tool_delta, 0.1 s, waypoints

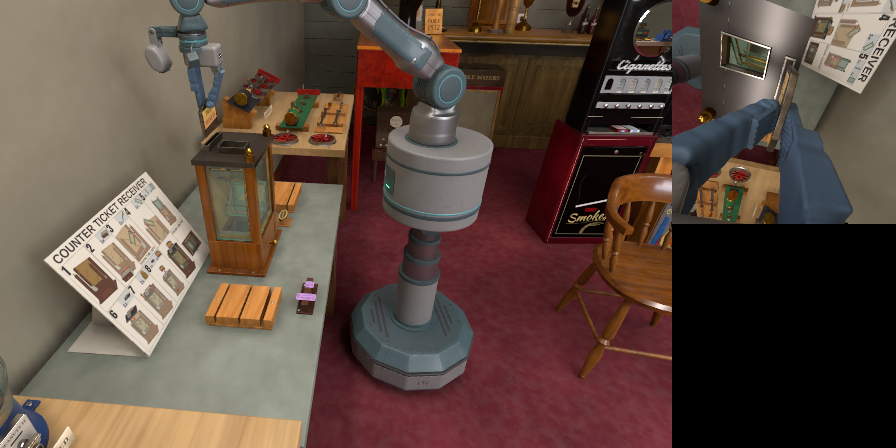R -332 287 1045, 0 100 8, -100 0 8, 7. Base. Camera 743, 1 52 85, 100 -2 0

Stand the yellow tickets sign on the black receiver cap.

R503500511499501500493 B500499500
